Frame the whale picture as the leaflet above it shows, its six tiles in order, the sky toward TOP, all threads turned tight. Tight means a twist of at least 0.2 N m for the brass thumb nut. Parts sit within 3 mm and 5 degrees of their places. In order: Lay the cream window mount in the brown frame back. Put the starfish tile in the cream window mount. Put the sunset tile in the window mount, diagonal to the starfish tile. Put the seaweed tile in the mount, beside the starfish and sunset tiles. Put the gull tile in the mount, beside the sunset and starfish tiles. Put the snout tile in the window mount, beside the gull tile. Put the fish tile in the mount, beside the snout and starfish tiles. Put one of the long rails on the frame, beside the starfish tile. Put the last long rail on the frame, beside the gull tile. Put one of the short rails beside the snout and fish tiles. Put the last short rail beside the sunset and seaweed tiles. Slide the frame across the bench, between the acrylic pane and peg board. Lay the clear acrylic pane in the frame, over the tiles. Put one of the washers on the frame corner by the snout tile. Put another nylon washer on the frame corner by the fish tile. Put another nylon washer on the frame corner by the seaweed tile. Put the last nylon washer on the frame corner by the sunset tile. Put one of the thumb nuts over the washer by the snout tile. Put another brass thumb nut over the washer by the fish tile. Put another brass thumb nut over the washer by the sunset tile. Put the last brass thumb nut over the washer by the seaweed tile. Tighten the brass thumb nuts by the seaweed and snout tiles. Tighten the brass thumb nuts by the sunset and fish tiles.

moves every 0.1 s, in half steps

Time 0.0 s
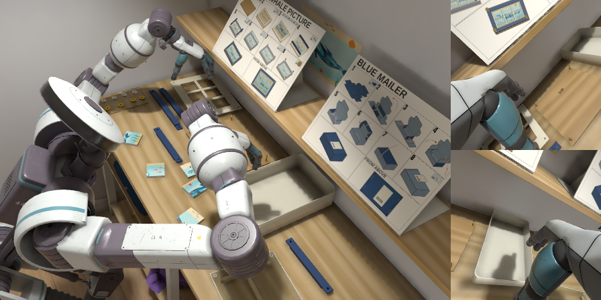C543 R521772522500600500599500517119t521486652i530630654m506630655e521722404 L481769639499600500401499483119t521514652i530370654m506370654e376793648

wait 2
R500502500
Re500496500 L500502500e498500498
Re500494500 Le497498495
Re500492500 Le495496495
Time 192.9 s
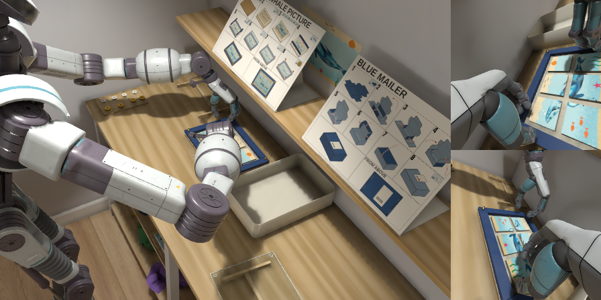C543 R513815578502600505533495594038t521529653i534587655m509587655e498737438 L515820641497600500402497521038t521471653i534413655m510413654e380766636

R466510520503562496500 L540500503502436502500
R464514522503566496500 L542502501502434502500
R464516520501564496500e459588550 L540502503502436502500
R466518519501558496500e460580556 L538502501502442502500
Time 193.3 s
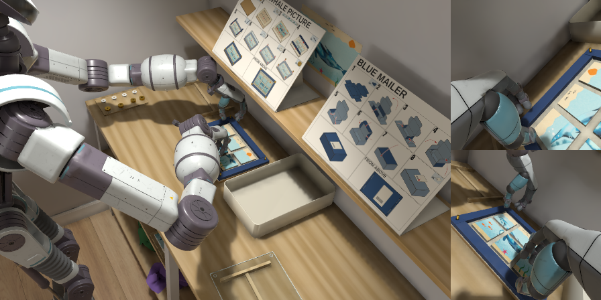C543 R505817582505600505572493569038t521529653i534587655m509587655e490754444 L523821641495600498403495475038t521471653i534413655m510413654e387769630

R475516514499546496500e471556550 L530500501502454502500
R482512509499532496500 L520502501504468503500
R491506505498516498500 L508500501504484501500
R494504501
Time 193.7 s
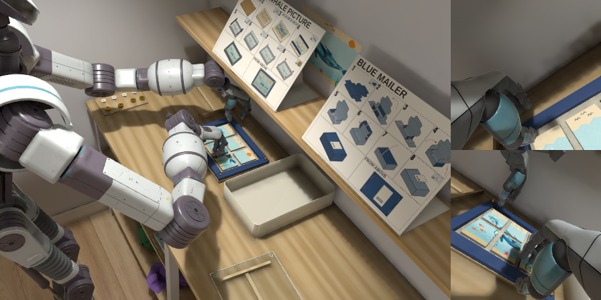C543 R502820584508600505587491549038t521529653i534587655m509587655e486762452 L528821641495600497412494452038t521471653i534413655m510413654e393769624

hold
L500500500500500500500
L502502500
R502506500 L502506498
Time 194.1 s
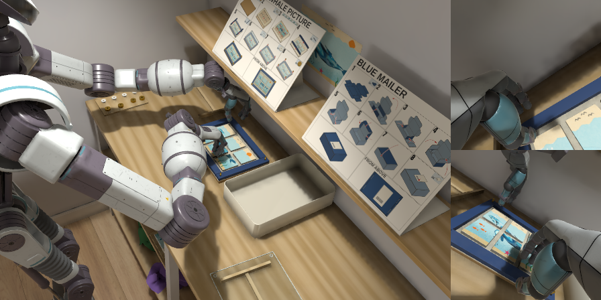C543 R501820584508600504587491549038t521529653i534587655m509587655e486762452 L527821642495600498413494452038t521471653i534413655m510413654e393770624

R502512500500502500500 L500512498e500498502
R500520500 L498520500
R500522500 L500524500
R500524500 L500526498
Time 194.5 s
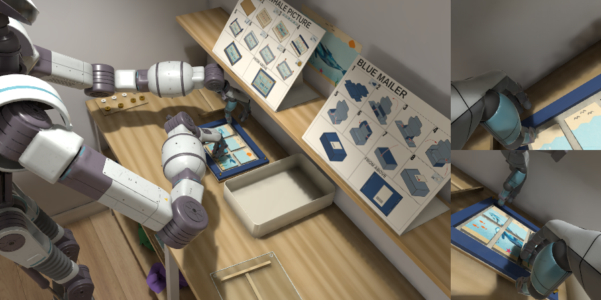C543 R501823584508600504587491548038t521529653i534587655m509587655e485764452 L528824641495600498413494452038t521471653i534413655m510413654e393770624

R502520500 L500522498
R500516500 L500516500
R500512500 L500512500
L500506500
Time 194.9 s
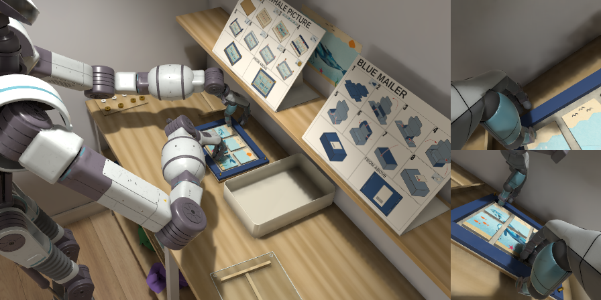C543 R501827584508600504587491549038t521529653i534587655m509587655e483765453 L528828641495600498413494452038t521471653i534413655m510413654e393771623

R500502498
Rt500502500i500499500m500499500 Lt500498500i500501500m499501500
R500502500498502500500t500505500i500495500m500495500 Lt500495500i500505500m499504500
R500502500t500509500i500492500m500491500 Lt500491500i500508500m500508500
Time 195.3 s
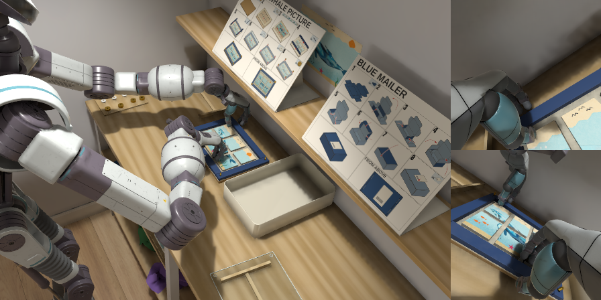C543 R502827584508600504587491548035t521531653i534586655m509586655e483765453 L527828641495600498413494452036t521470653i534414655m509414654e393771623

R500502500500500500500t500511500i500489500m500489500 Lt500488500i500510500m500510500
Rt500501500i500498500m500499500 Lt500498500i500501500m501500500
Rt501503499i499499499m500500499 Lt501495498i500502499m500501499
hold
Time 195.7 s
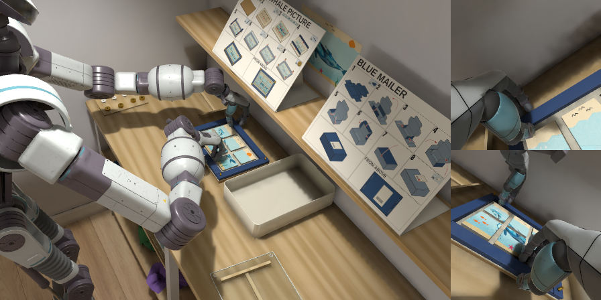C543 R501827584509600504587491548024t521536653i534580655m509580655e483766453 L528828641495600498413494452023t521463653i534420655m509419654e393771623

Rt501507499i499496499m500495499 Lt501494499i500505499m499504499
Rt500507499i500495500 Lt500496500
Rt500508499m500494499 Lm500502500
Rt501509498i500496499
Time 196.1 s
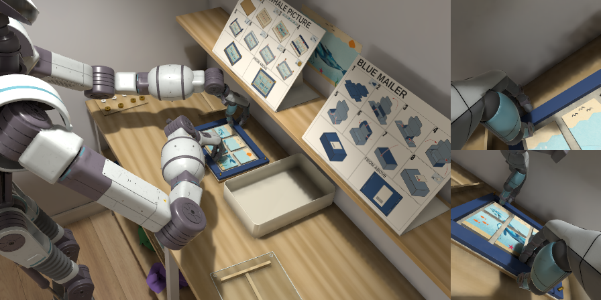C543 R502827584508600504587491548022t521537653i533579655m509579655e483765453 L528828641495600498413494452019t522461653i534421654m509421653e393771623

Rt501511498i500495499m500494498 Lt500496499
Rt501512497m500493498
Rt501513497i499494499
R494502499 L494502497
R485502495 L485502495
R471502489e499502492 L469502489i499504499m500502499
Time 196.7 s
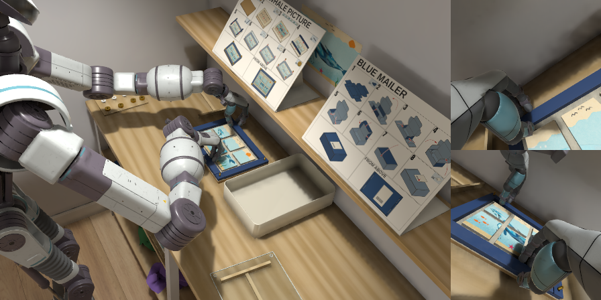C543 R500827584509600504587491548020t522538653i533578655m510578655e483766452 L527828641495600498413494452018t521460652i534421655m509421654e391771623

R458502485e496504489 L458502485
R450502481e492508486 L451502479
R447502479e489512484 L447502477
R447504477e489512484 L447504477t500499500m500502500
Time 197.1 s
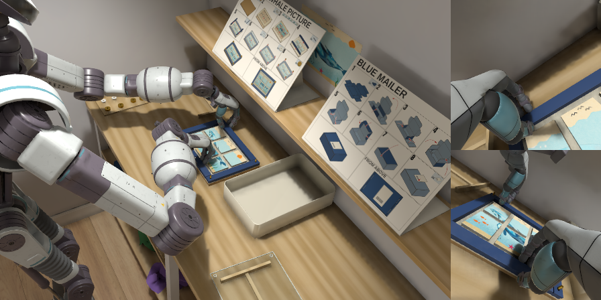C543 R490827579509600504587490548020t521538653i533578655m510578655e482767449 L516828636495600498413495452017t521459652i534421654m509421653e382776625

R448504475t501510497i500495498m499493497e489512484 L450504475
R448502475t501508498m499494498e489510482 L450504473
R448502473t500505499i500497499m499495498e489510482 L448504471
R450504471e489510482 L448504471
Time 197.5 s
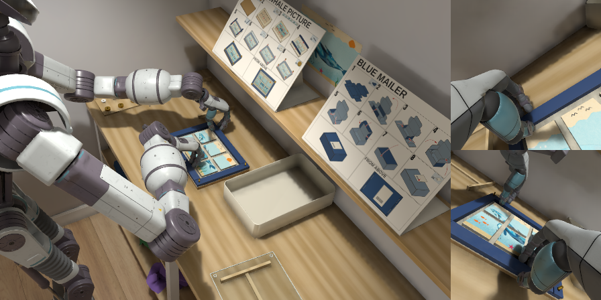C543 R480827574509600504587490548020t521538653i534578655m509579655e479769445 L506828631495600498413495452017t521459652i534421654m509422654e372779627

R450504471 L448504471
R448504471 L450504471
R448504473 L450504471
R448504473e488510486 L450504471
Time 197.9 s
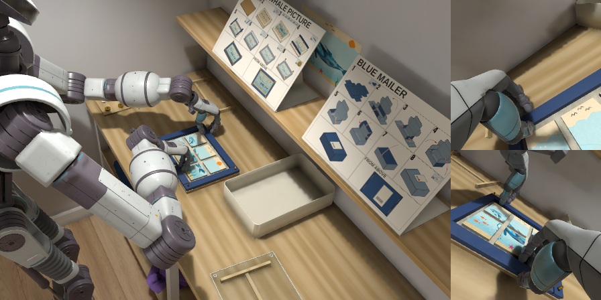C543 R470827568509600504587490548020t521538653i534578655m509579655e476772441 L496828625495600498413495452017t521459652i534422654m509422654e362782627

R448504473e490508488 L448504473
R448504475 L448504475
R447504477 L447504477e456502507
R449504479 L449504477e456502509
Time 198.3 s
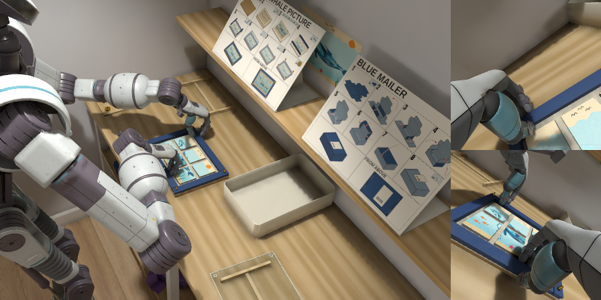C543 R459827563509600504587490548020t521538653i534578655m509579655e474774439 L485828620495600498413495452017t521459652i534422654m509422654e353784628

R452504482 L451504479e459502505
R462504487 L462506485e469502503
R473504491t501504499m500496499 L473506489
R485504495t500502500i500499500m500499500 L485506495i500501500m500501500
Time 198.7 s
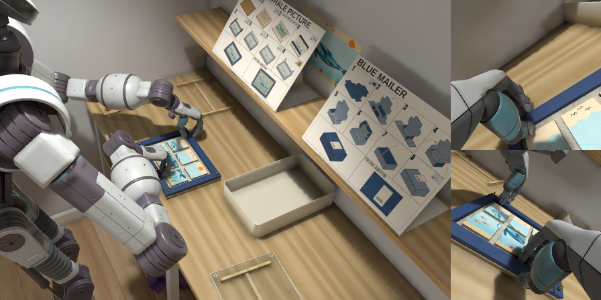C543 R453827561509600504587490548021t521538654i534578655m509579655e471776438 L479828617496600498413495452017t521459652i534422654m509422654e346784629

Rt500499500i500501500m500501500 Lt500501500i500499500m500499500
L496504499500498502500
Rt500499500i500501500m500501500 Lt500502500i500499500m500499500
Rt500499500i500501500 Lt500502500i500499500m500499500
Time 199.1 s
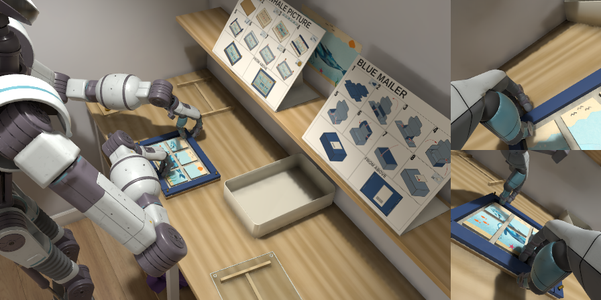C543 R452827560509600504587490548024t521537654i534581655m509581655e471777438 L478828617495600498413495451019t521460652i534420655m509420654e345784629

Rt500497500i500502500m500502500 Lt500503500i500498500m500497500
R498502500t500493500i500506500m500506500 Lt500507500i500495500m500494500
Ri499506499m500506499 Lt500507501i500495500m500494501
Rt501496500i499506499m500505499 L500502500t500506501i499495500
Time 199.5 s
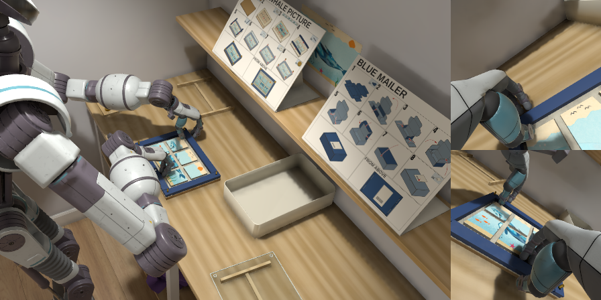C543 R452827560509600504587491548035t521531654i533585654m509587655e471777438 L478828617495600498413494451032t521466653i534414655m509414654e345784629

Rm500502499 Lt500505501i500499500m500499500
Rm500499500 Lt500504501i500501500m500501500
hold
R500498500i501501501m500498501 L500498500t501503500
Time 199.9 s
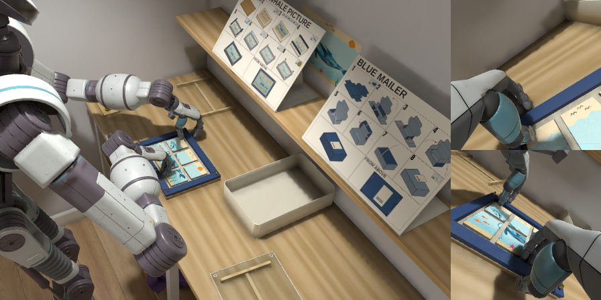C543 R452827560509600504587491548037t521530654i533588654m509587654e471777438 L478828617495600498413494451035t521469654i534414655m509414655e346784629

R500494500i501500501m500499500 L500494500
R500484500i500498501m500499500 L500484500t501501500
R500476500i500496500 L500476500t500499500
R498470500 L498470500
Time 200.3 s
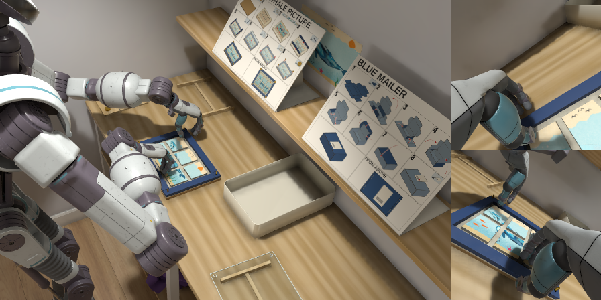C543 R452823560509600504587491548036t521530654i534586655m509585655e471776439 L478824617495600498413494451036t522471653i534415655m509414655e346784630

R498466500e511490508 L498468500
R500470500 L500470500
R500480502 L500478500t500499500
R500492500 L500492500
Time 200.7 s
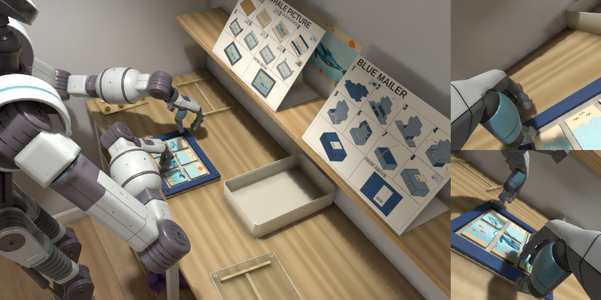C543 R452818561508600504587491548035t521530654i534585655m509585655e473775440 L478818617495600498413494451035t522470653i534415655m509414655e347782631

R500496500
hold
hold
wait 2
B500498500
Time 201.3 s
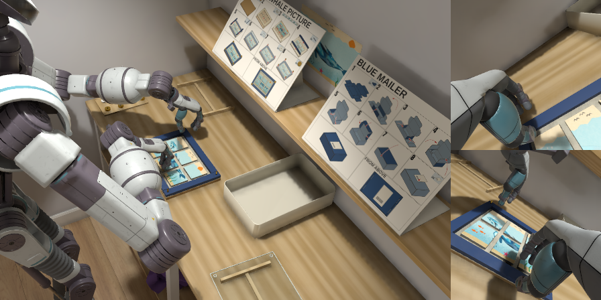C543 R452817560508600504587491548035t521530654i534585655m509585655e473775440 L478818617495600498413494451034t522469653i534415655m509414655e347782631

B500495500
L500500498 B500490500
B500485500
B500479501
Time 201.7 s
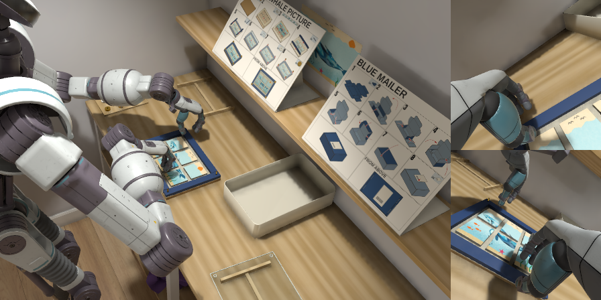C543 R454817557509600504587491548035t521530654i534585655m509585655e475775437 L480818613495600498413494451034t522469653i534415655m509414655e349782628

B500474501
B500470501
B500468501
B500465501
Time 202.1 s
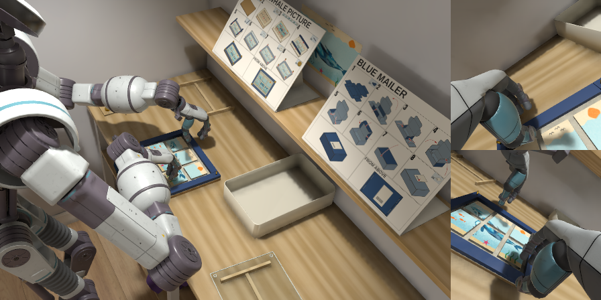C543 R461817546508600504587491548035t521530654i534585655m509585655e481775427 L487818602495600498413494451034t522469653i534415655m509414655e355782617

B500464501
B500463502
B500463502
B501464501
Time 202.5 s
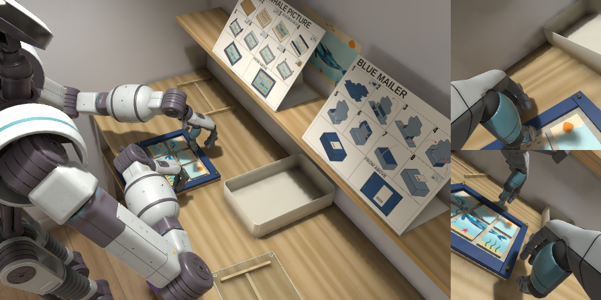C543 R467817534508600504587491549035t521530654i534585655m509585655e490775414 L493818591495600498413494450034t522469653i534415655m509414655e362782604

B501466501
B500469501
B500473501
B500477501
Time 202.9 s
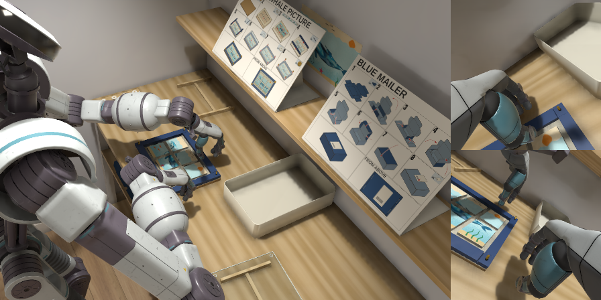C543 R474817522508600504587491549035t521530654i534585655m509585655e497775402 L500818580495600498414494450034t522469653i534415655m509414655e369782592

B500482501
B500487500
B500492500
hold
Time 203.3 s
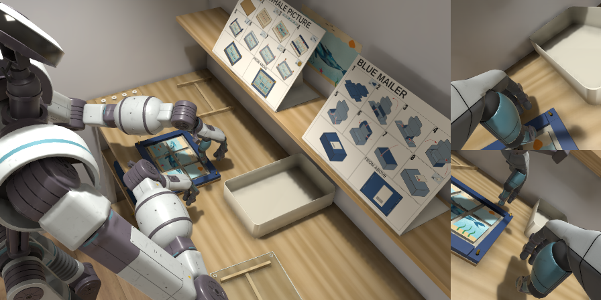C543 R477817517508600504587491549035t521530654i534585655m509585655e500775397 L503818574495600498414494450034t522469653i534415655m509414655e372782587

hold
hold
hold
hold
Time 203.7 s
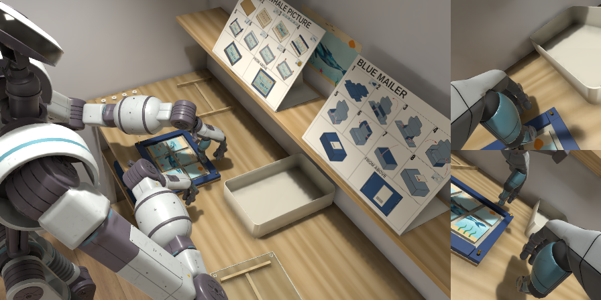C543 R477817518508600504587491549035t521530654i534585655m509585655e500775397 L503818575495600498414494450034t522469653i534415655m509414655e372782587

hold
R516500493500496500500t500498500i500502500m500502500 L504486489500504500500t500503500i500498500m500498500
R535496484500490500500t500494500i500506500m500506500 L508472475500508498500t500506500i500494500m500494500
R564488471502482498500t500491500i500509500m500509500 L517454450503514496500t500509500i500491500m500491500
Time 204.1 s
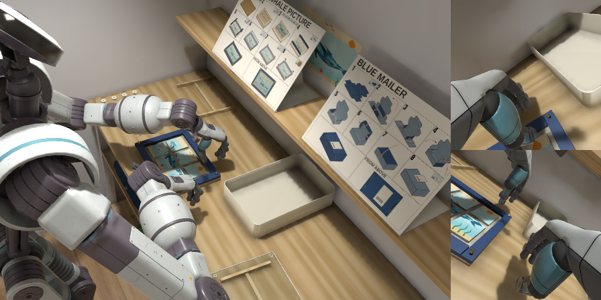C543 R482817516509600504584490553042t521527654i534589655m509589655e502772393 L504814571496600498412495453042t522473653i534411655m509411655e373782587

R582482457502476498500t500489500i500511500m500511500e538418407 L525448427503520496500t500511500i500489500m500489500
R596468448502472498500t500489500i500511500m500511500e539398393 L533454406503526494500t500512500i500489500m500489500
R601460444502470500500t500489500i500511500m500511500e530388387 L537470395503532494500t500512500i500489500m500489500
R602464441504470501500t500488500i500511500m500511500e516386383 L540486385501534492500t500512500i500489500m500489500
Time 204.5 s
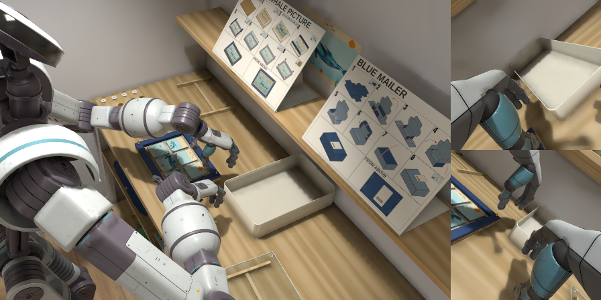C543 R502810505509599507571489569069t521514654i534602655m509603655e509753373 L511806551500600501404500472069t522487654i534397655m509397655e381782585

R603470435504468501500t500488500i500511500m500511500 L541494383501536492500t500510500i500490500m500490500
R602484426504466501500t500488500i500511500m500512500 L541502381501536492500i500494500
R603490422504464499500t500488500i500511500m500512500 L543500382499536492500
R600498416504464501500t500489500i500511500m500511500 L543502380497536491500e552506468
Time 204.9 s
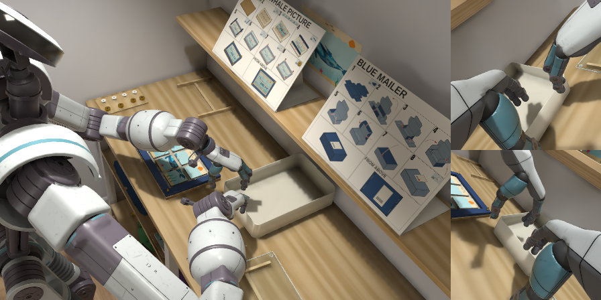C543 R523807490508599511551487585098t521499654i534617655m509617655e507731351 L520806525506600501400506499085t522495654i534390655m509389655e392785578

R594500415504464501500t500492500i500508500m500508500 L540502385497534491500e552502470
R580502427504470501500 L535502405497528491500
R561506440504476501500 L527504424497524493500
R548508445504480501500 L523506435497520495500
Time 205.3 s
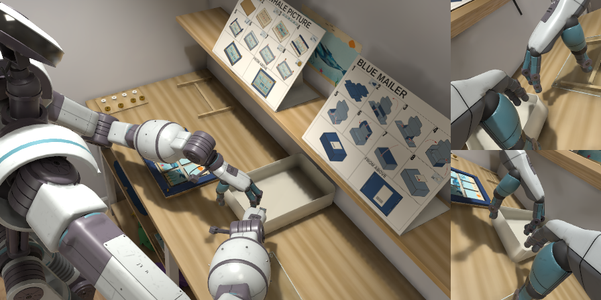C543 R539808475505599514532485594110t521493654i534623655m509623655e504716340 L527806506510599499402510519085t522495654i534390655m509389655e402785571

R545510449502482500500e498458487 L521504439497518495500
R541516452502482500500 L520506441499518496500
R536520454502484500500 L522506443499518496500
R533526453500486500500 L520508445499518496500
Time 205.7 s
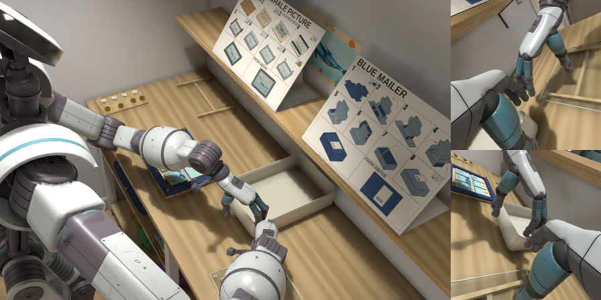C543 R547812465504599516520483597110t521493654i534623655m509623655e503709338 L532808493513599496406513532085t522495654i534390655m509389655e408785567

R537526450500486500500e486518487 L521510439497518495500
R542530436500486500500 L526520429497522495500
R544536420500486500500 L530534418497524495500
R551524407 L533544414497526493500
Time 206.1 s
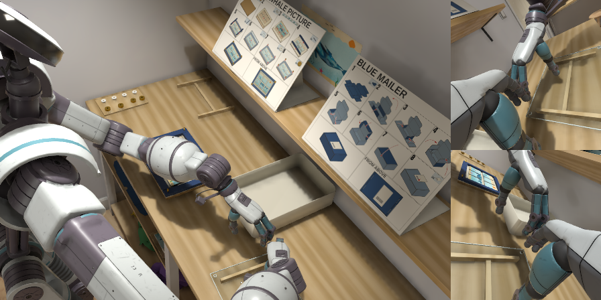C543 R554818453502599517511483598110t521493654i534623655m509623655e500713335 L537812479515599493412516544085t521495654i534390655m509389655e416785560

R551516393500496500500 L531552416495524493500
R546508384500498500500 L523544435497520495500
R541504381 L514528456496514497500
R534502386 L508514479
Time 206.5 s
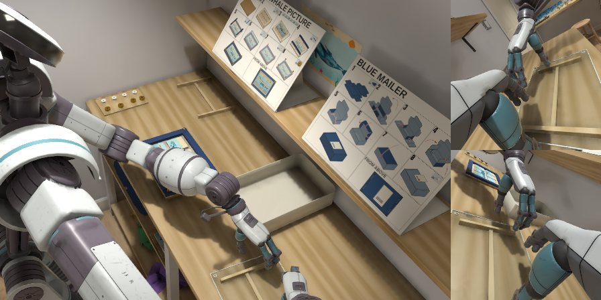C543 R565820426502598518509482598110t521493654i534623655m509623655e494711329 L542821464516598488420520557085t522495654i534390655m509389655e422785553

R528504395e487480483 L501508494498502498500
R520502418 L500500500e501496506
R514500444 L500500502500500500500
R505502472
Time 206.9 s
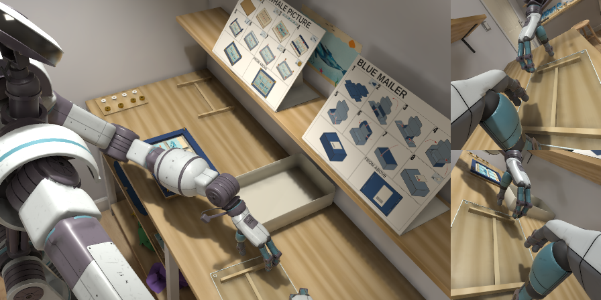C543 R569820411502598518509482598110t521493654i534623655m509623655e491708326 L542821464517598488421521557085t522495654i534390655m509389655e422785553

R501504492
hold
L500498500
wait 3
R498500502 L498500502
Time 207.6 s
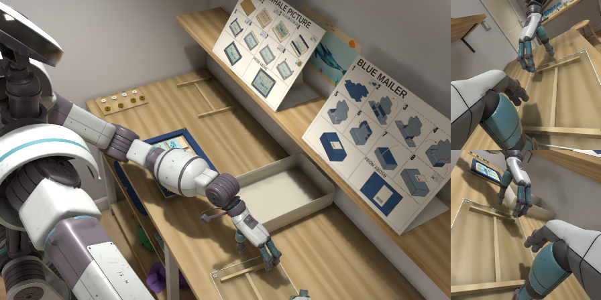C543 R569821410502599517509483598110t521493654i534623655m509623655e491708326 L542821464517598488421521557085t522495654i534390655m509389655e422785553

hold
R500500502
hold
hold
